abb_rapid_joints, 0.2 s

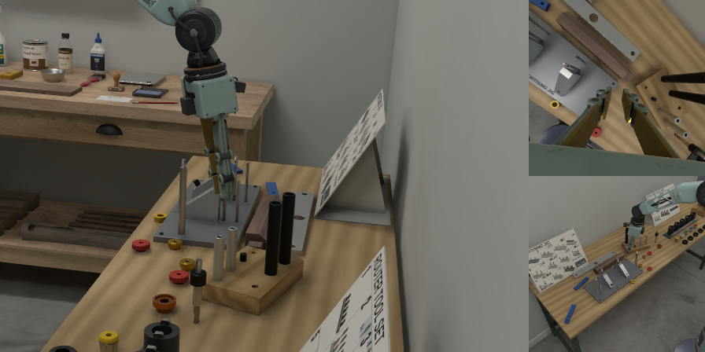R joints 22 28 100 1 40 -31, 784 -299 1004, 18 -6 -98, 14 -99 9, 28. Torso joints 13. Camera 386 -1909 1558, 28 91 -30, 96 -27 6
MoveAbsJ [21.9,28.4,99.9,0.9,40.5,-31.2], vmax, fine, tool0;
g_MoveTo 27.8;
Set_torso [13.1];

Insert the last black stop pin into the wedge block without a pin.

MoveAbsJ [25.7,32.3,91.3,0.3,49.8,-37.2], vmax, fine, tool0;
